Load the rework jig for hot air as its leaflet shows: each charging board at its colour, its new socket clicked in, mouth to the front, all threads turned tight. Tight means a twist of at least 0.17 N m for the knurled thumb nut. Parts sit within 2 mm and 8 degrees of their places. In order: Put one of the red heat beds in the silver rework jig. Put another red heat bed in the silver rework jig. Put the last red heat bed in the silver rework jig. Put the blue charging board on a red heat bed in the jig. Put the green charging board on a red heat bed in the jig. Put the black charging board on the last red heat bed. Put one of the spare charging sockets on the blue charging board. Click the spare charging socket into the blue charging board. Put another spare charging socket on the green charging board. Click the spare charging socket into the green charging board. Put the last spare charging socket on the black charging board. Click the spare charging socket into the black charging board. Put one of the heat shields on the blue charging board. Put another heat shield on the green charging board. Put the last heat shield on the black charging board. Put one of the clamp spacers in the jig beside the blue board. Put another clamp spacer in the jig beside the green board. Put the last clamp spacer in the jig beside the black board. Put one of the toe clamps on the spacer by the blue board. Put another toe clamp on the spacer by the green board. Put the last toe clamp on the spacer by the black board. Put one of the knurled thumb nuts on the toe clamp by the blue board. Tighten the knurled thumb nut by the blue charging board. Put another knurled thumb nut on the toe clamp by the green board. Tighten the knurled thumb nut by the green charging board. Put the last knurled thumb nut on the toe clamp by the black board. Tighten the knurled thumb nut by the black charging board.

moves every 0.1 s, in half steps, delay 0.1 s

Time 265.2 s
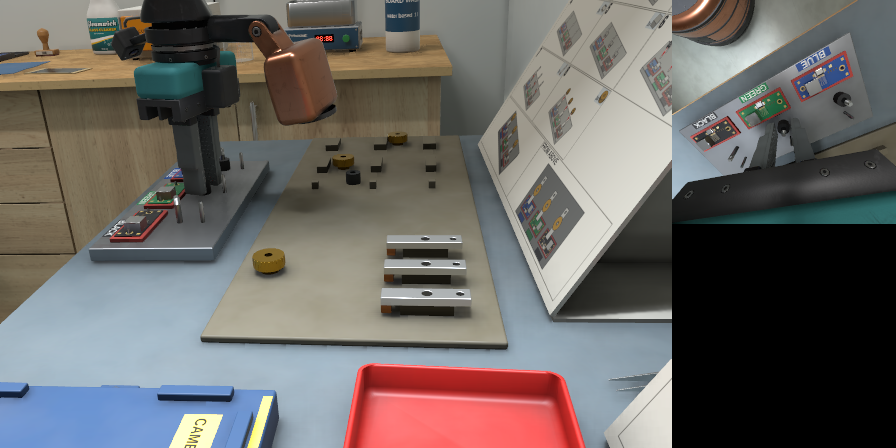C523 R464553403499600501536500593020

R529452506500528500500
R558470512500552500503
R596488519499582502500
R625496525499604502500
R642500529499618502500
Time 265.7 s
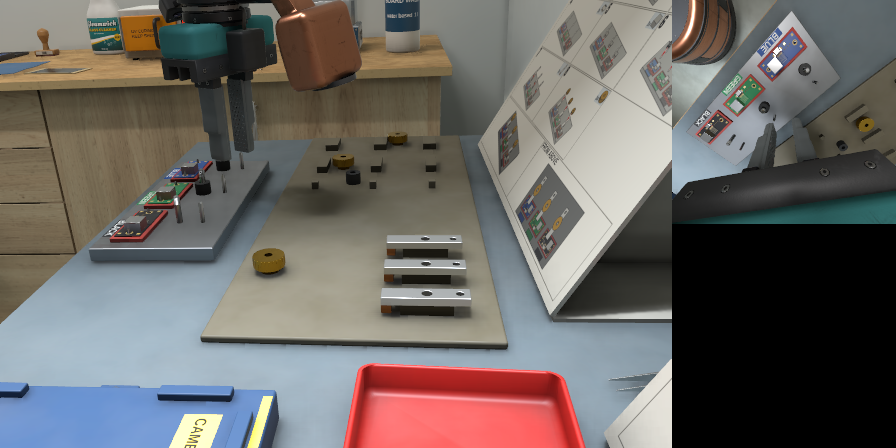C523 R475545405500600501565500576023

R644506530498618499500
R621518525498602499500
R592528519499580497500
R552530511501550498500
R525524506501526498500
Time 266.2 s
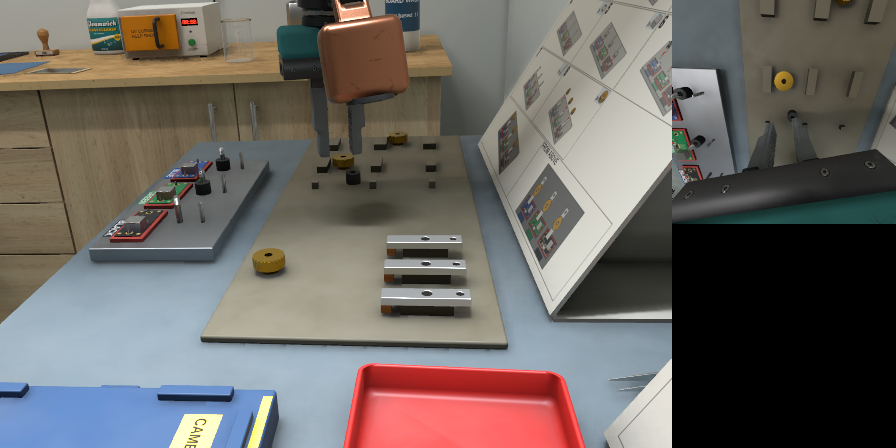C523 R501548411500600500599500512023

hold
R500504500
hold
R498498499
hold
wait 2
